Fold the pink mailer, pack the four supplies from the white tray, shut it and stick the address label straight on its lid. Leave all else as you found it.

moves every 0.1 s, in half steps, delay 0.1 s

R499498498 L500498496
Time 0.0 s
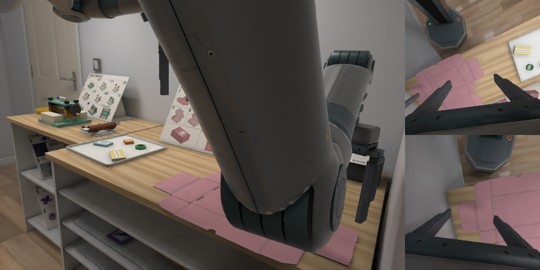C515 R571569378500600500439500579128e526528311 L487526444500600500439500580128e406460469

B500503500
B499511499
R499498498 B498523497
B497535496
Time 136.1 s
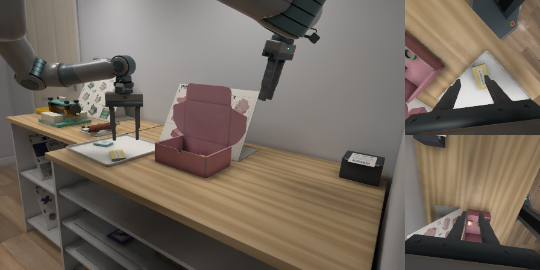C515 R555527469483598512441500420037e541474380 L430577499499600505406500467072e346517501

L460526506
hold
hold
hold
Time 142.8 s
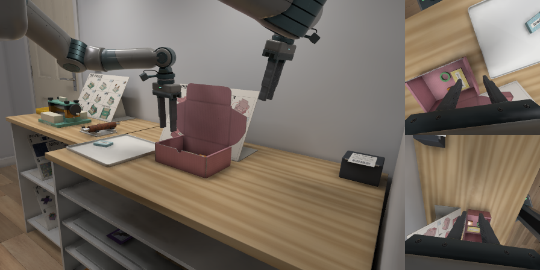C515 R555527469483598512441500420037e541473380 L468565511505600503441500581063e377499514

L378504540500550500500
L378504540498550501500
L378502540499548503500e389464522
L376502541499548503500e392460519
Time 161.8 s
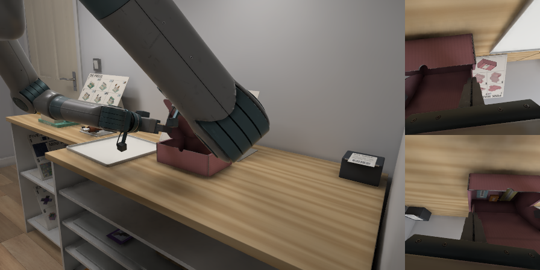C515 R517560473546566559424495564002e516523355 L475565505554530579417505555002e360533482

L497504499497500504500
hold
hold
hold
R498496501
R499496503
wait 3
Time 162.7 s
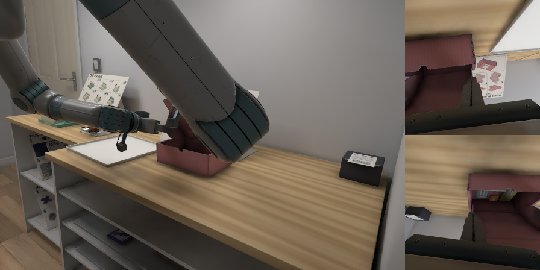C515 R517559474546566560424495564002e516523355 L475565505554530579417504555002e360533482

R496506497508498493500e498504488 L494512497504502500500e501500502
R496514493513496486500 L493518495511504496500e496502497
R494520489519494480500 L493518495511504496500
R492520486518494479524
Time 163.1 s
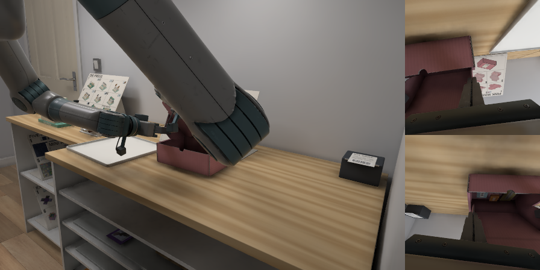C515 R516561473548560564422496563002e515524351 L474566505556523580418503557002e359534482

R494514489
R496508493509498491500
hold
R494496494
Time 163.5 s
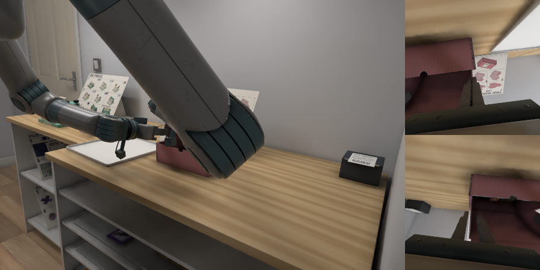C515 R516563472551553568421497561026e513526347 L474567504556522580418502557002e360534482

R474474466
R455450436499498498503e508494461
R458436416494492497500
R478438414487482493504
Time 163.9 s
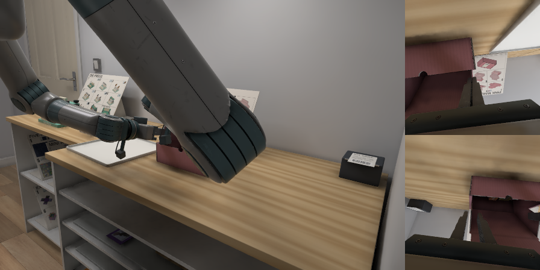C515 R510556462550553568419499559033e514525342 L474567504556522580418503557002e360534482

R512452427478474489500
R538464440473468488505
R551472456470464487500
R550472466469462485504
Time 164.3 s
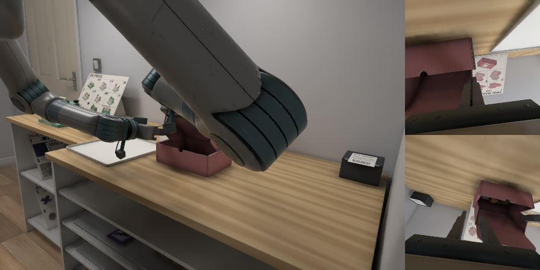C515 R515551453542559568412511545038e525513332 L474567504556522580418502557002e360534482

R538468477469462485500
R525464488469462485505e565406503
R513460499469462485500
R507458508469462485505
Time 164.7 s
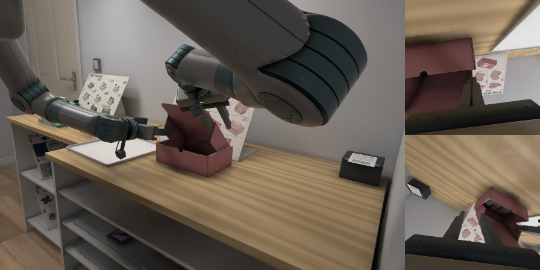C515 R520545451533568566406525522047e536498331 L474567504556522580418502557002e360534481

R499456514470462487500
R496454518468462488505
R493454520467462486500
R490454524469462485504
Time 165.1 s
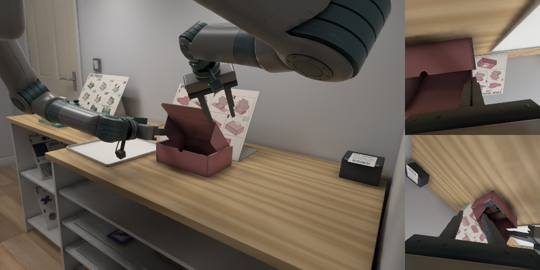C515 R520538453525577559406534496057e543487339 L474567504556522580418502557002e360534481

R485456527469462485500
R483460532469462485503
R479466537469462485500
R474474544469462485500
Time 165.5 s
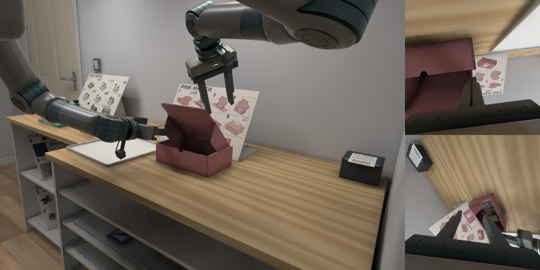C515 R518531459520585548414539466064e546477351 L474567504556522580418502557002e360534481

R465486556470462487500
R455496568470462487500
R448506579469462485500
R443512584469462485500e462468647
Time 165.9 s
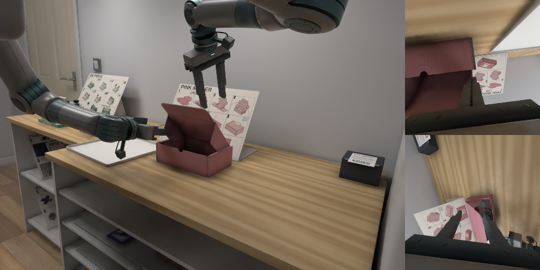C515 R512531469517591538426537444064e544472371 L474567504556522580418502557002e360534481

R441514587469462485500e451470648
R442514582472464486500
R458508560481474490500
R475506534
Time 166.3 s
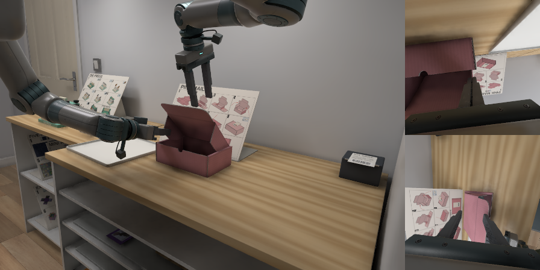C515 R503534483518595525443531424064e536467393 L474567505555522580417502556002e360534481

L500504496496502502500
hold
hold
hold
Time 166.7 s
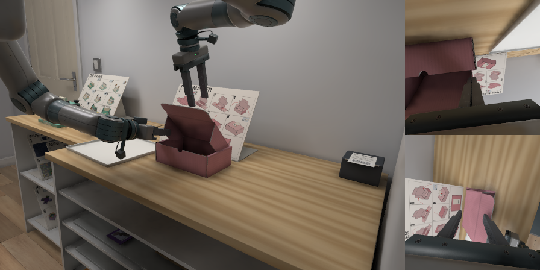C515 R503534484518595525444531423064e535467395 L474567505555522580417502556002e360534481

R499498498
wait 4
R501500497
hold
hold
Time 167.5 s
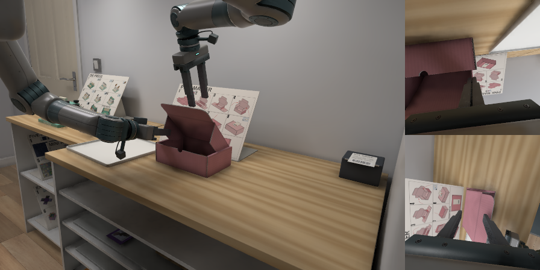C515 R503534484518595525444531423064e536467395 L474567505556522580418502556002e360534481

hold
R495508491504498498500
R490518482508498493500
R484530470517498486500
